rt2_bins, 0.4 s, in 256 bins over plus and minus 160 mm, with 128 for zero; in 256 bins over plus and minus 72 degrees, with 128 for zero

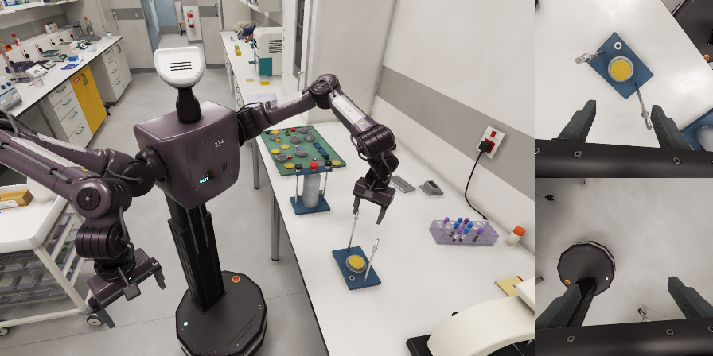R 324 -379 314, 0 0 -100, 0 -100 0, 110. L 564 276 268, 0 0 -100, -100 -8 0, 68. Base. Camera 771 -424 901, -55 59 -59, 74 68 -1

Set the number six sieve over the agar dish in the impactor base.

0 127 129 128 128 128 128 0 102 149 139 128 128 128 97 128 128 128
